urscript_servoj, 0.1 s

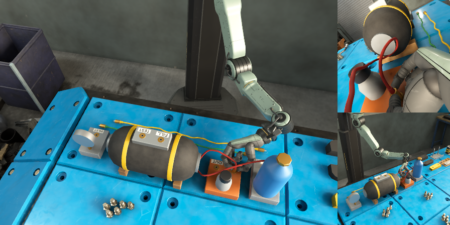R joints -18 32 68 -63 -87 155, 780 -11 852, 82 -34 -46, -43 -90 -11, 2, tips 18 39 128, 25 67 132, 8 54 76, -14 52 68. Torso joints 545. Base. Camera 1201 -237 1790, -60 -1 -80, 2 100 -3
servoj([-0.3147, 0.5502, 1.1879, -1.1048, -1.5174, 2.7125])
rq_move(250)
set_thumb([0.018, 0.039, 0.128])
set_index([0.025, 0.067, 0.132])
set_middle([0.008, 0.054, 0.076])
set_ring([-0.014, 0.052, 0.068])
set_torso([0.545])
set_base([0.000, 0.000, 0.0000])

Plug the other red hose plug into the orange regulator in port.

servoj([-0.3104, 0.5119, 1.2246, -1.0935, -1.4591, 2.6729])
rq_move(255)
set_thumb([0.025, 0.066, 0.113])
set_index([0.030, 0.042, 0.112])
set_middle([0.008, 0.053, 0.075])
set_base([0.000, 0.000, 0.0005])
